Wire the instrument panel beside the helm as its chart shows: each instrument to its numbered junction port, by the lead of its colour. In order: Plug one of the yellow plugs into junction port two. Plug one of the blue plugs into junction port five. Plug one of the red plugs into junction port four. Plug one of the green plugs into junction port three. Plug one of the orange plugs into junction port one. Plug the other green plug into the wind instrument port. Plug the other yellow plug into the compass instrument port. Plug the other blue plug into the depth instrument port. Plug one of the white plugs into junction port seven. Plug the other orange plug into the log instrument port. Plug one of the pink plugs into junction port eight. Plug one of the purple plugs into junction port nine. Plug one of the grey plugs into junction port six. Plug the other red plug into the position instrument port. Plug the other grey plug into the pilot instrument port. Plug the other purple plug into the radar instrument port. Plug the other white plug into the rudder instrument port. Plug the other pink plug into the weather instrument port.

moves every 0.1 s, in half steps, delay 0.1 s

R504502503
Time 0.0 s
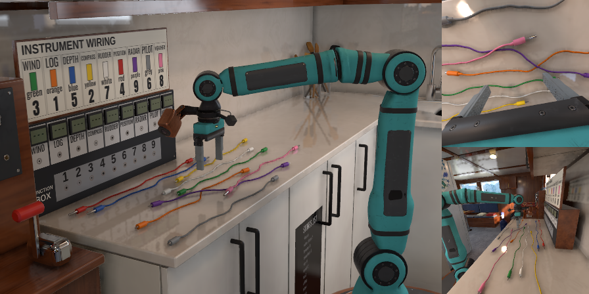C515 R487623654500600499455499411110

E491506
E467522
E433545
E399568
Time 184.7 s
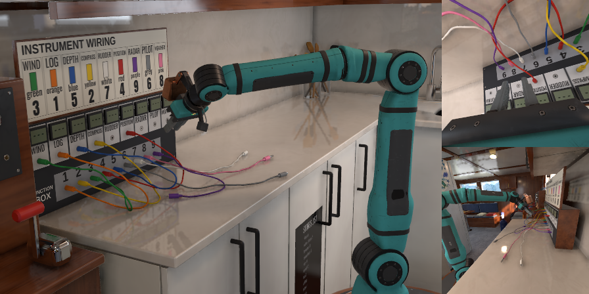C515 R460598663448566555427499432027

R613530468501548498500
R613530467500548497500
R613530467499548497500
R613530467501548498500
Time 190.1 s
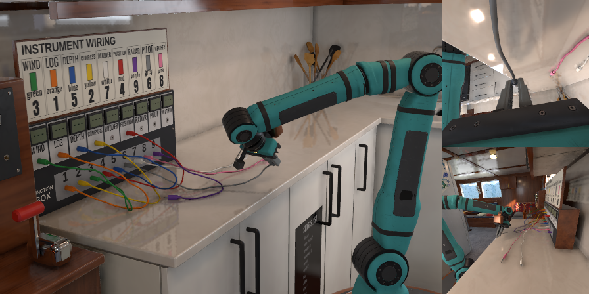C515 R536627674548565559422501562012

R425462520501458502500
R431470520503454501500
R434474518503454501500
R437474518501452502500
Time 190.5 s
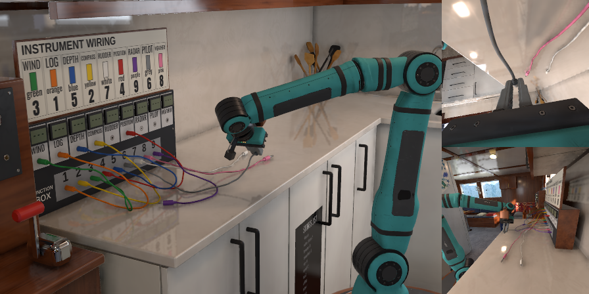C515 R522620678532564569409501541012

R437476515501452502500
R436476517501452502500
R436476516500452502500
R436474518500454502500
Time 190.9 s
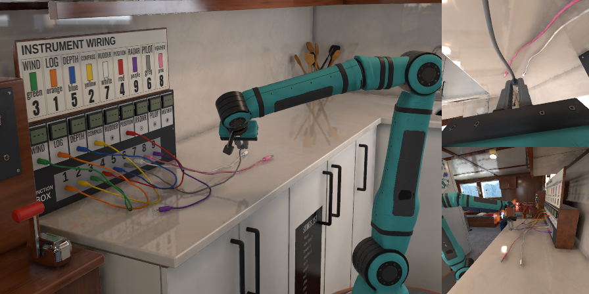C515 R511616682511564576401501514012

R435474515500454502500
R435474517502454502500
R436476516500452502500
R438476516500452502500
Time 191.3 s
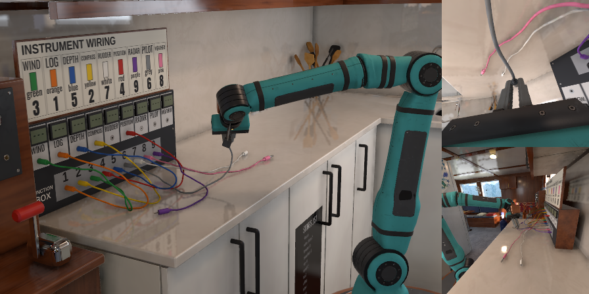C515 R499611686491565576401501487012

R437476514500452502500
R437474514501452502500
R436474515501452503500
R438474516499452502500
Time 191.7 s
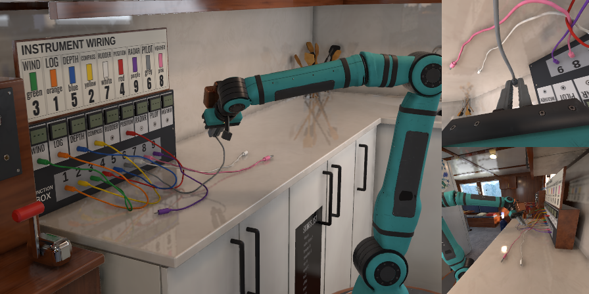C515 R487607689470565570408501460012

R438476514499452502500
R436476514499454502500
R435474514501454503500
R432474516500454503500
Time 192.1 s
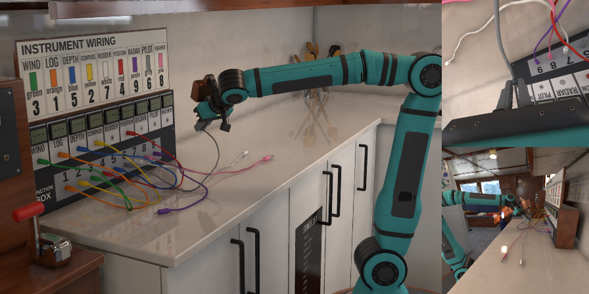C515 R476603692452565558423501436012

R427474518500454503500
R418480524500458503500
R410490529500464503500
R415506533500476503500
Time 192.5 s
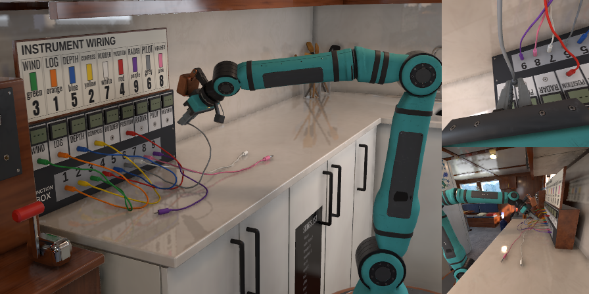C515 R463599696438565544443500418012

R430522532
R450524526501494502500
R465516519
R480508509
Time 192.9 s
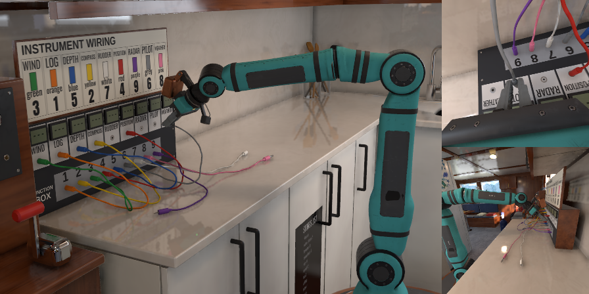C515 R450602702434564538450500414012

hold
hold
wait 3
R502498499
hold
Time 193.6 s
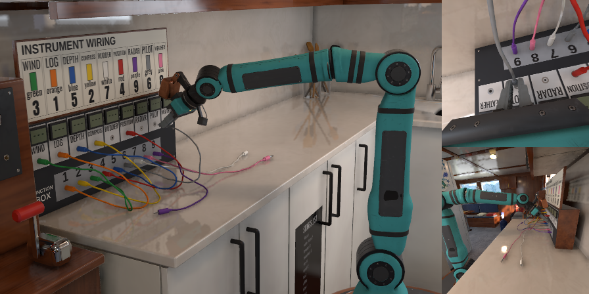C515 R448602703434564538450500413012

hold
R502500499
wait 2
R500500500
R497500502
R495500503
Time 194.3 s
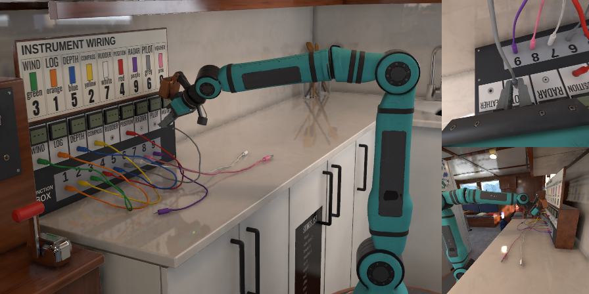C515 R448602703434564538450500413012

R493500504
R493498504
R491498505
R490498503
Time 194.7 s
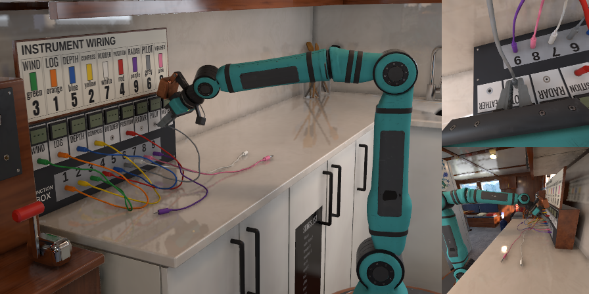C515 R447602704434564538450500413012

R490498503
R493498504
R491500505
R490500506
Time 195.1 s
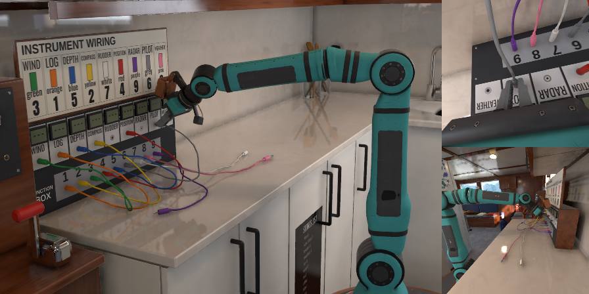C515 R445602705434565538450500413012

R488500507
R488500507
hold
hold
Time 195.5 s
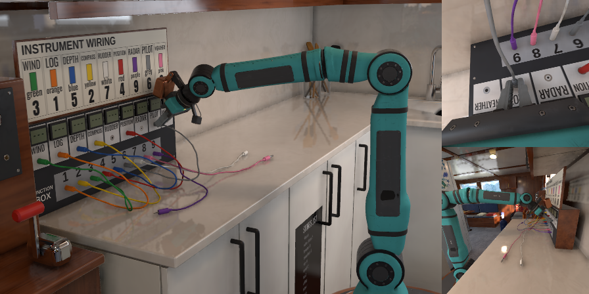C515 R444602706434565538450500413012

R498500501
R502500499501502502514
R502500499501502502511
hold
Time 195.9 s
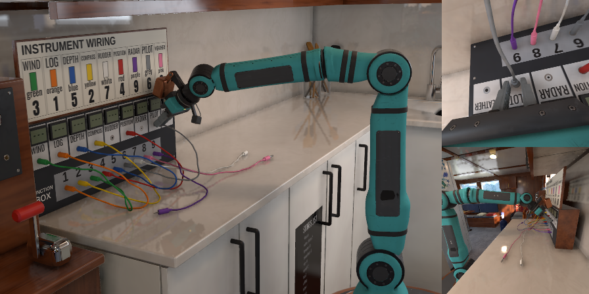C515 R443602706434565538450500414026

hold
hold
hold
hold
R511490491
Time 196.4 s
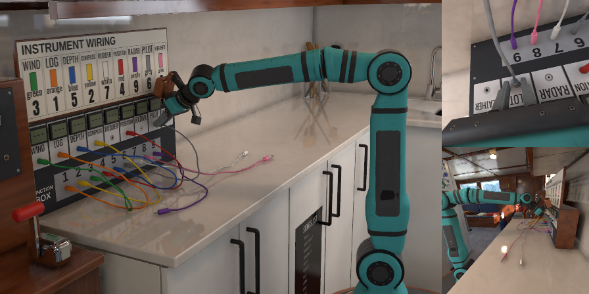C515 R443602706434565539449500414023

R521480485
R537468476501498502500
R550462466500496500500
R560462449500488500500
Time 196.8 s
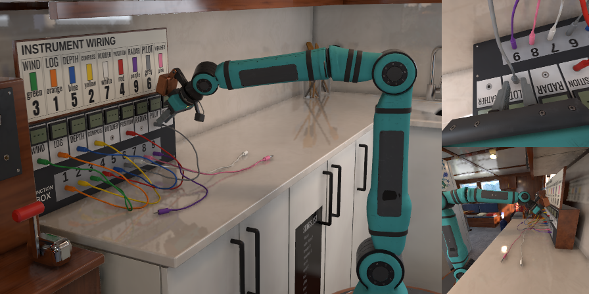C515 R447599704434564538450500414023

R567470432500480500500
R564490421500470500500
R558510416500462500500
R551524420500456500500
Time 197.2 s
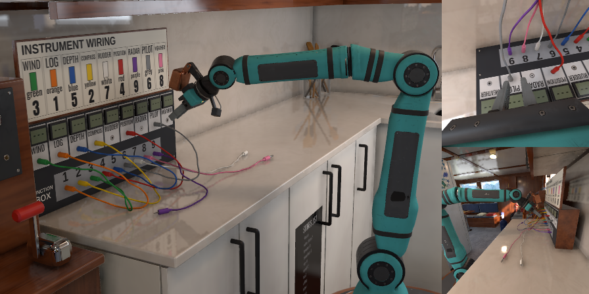C515 R458595692429564530461500408023

R548530419500454500500
R549532420500454500500
R549532421500456500500
R548534421498456500500
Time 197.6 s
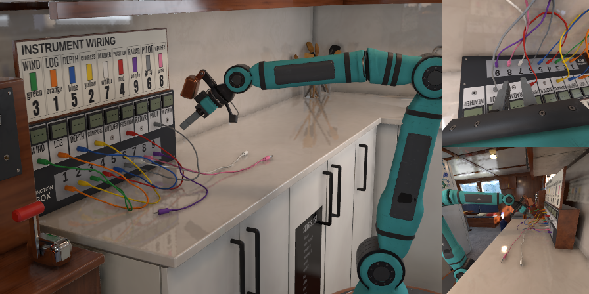C515 R466600679424564510487501401023

R549532421498454500500
R547534420498454500500
R549532420500454500500
R549532419500454500500
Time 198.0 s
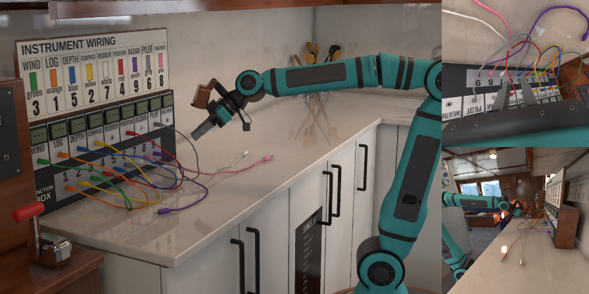C515 R475606665424564489514500401023

R551534419500454500500
R551534420500456500500
R550534422500460500500
R546530426498468499500
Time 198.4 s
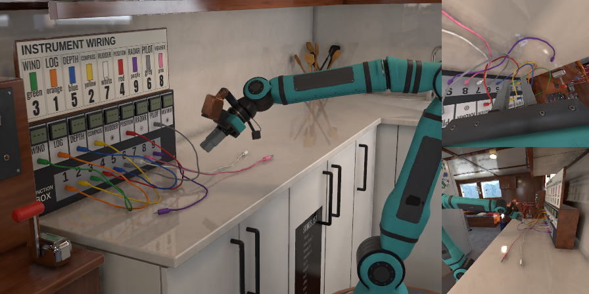C515 R483611652429564470539501408023

R542528433498478499500
R533522445499488497500
R525518459
R517508475
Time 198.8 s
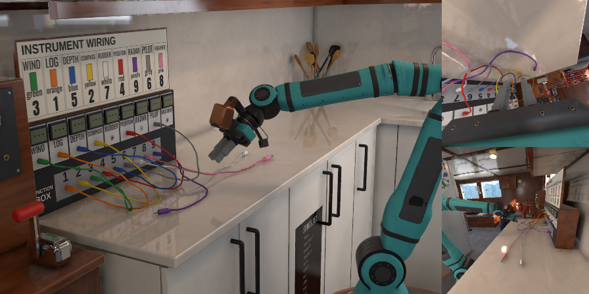C515 R490616641433564461550501414023

R510506487500498500500
R503500495
hold
hold
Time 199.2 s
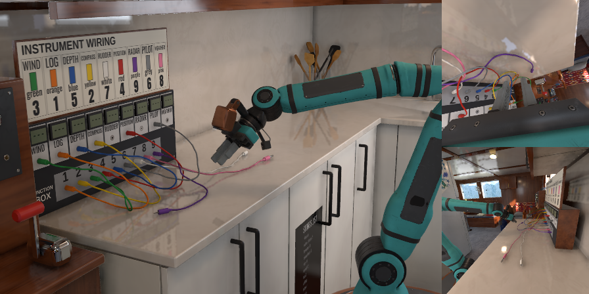C515 R491617640434564461551500414023

R493504484
R485508470
R471514450
R461516437500502500500
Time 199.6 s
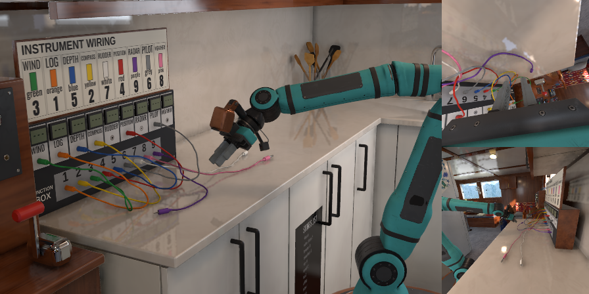C515 R489618637434564461551500414023

R450522419
R441526407500504500500
R437528398
R436528398
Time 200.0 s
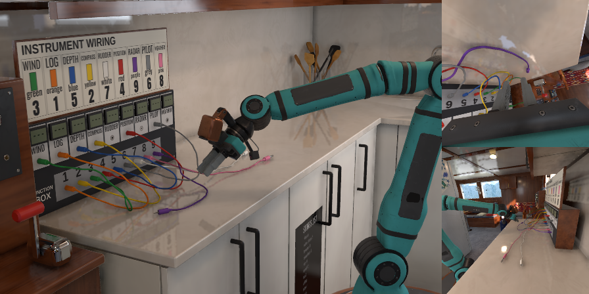C515 R480621624433564462550500413023

R444524408500502500500
R453520420
R466516437
R477512455
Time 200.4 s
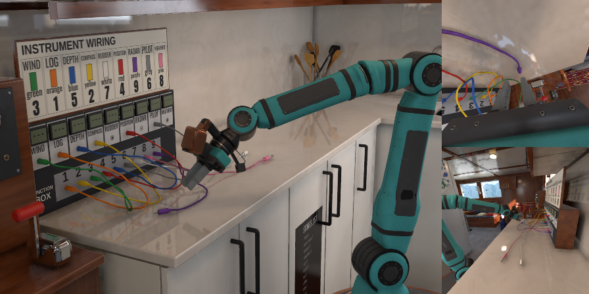C515 R470626609433564463549500413023

R490506474
hold
hold
hold
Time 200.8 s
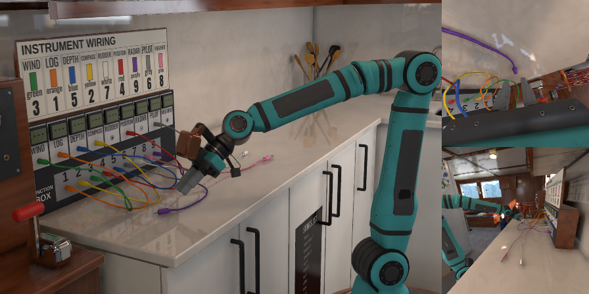C515 R467627605433564463549500413023

hold
R503500495
R498502492
R489508487501502498500
R477518480
R463530472
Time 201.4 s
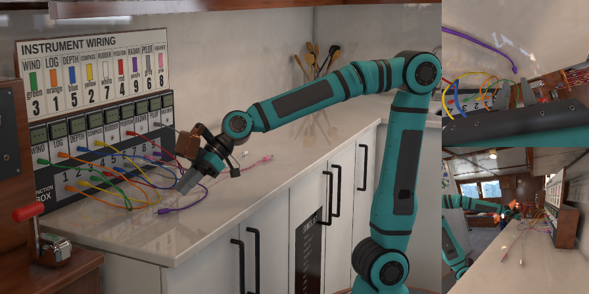C515 R466627604433564463549500413023

R457538470
R461542472
R471540477
R485534485
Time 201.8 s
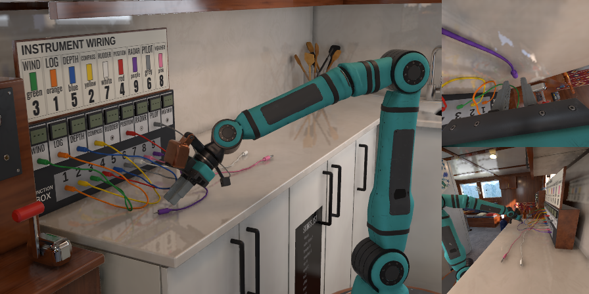C515 R459633600433565463548500412023

R494524490
hold
hold
R504500497
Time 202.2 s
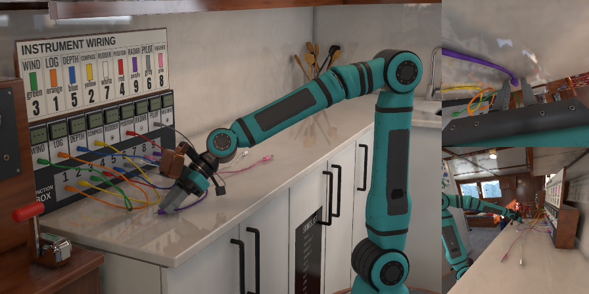C515 R456638599433564463548500412023

R504500497501502498477
hold
hold
hold
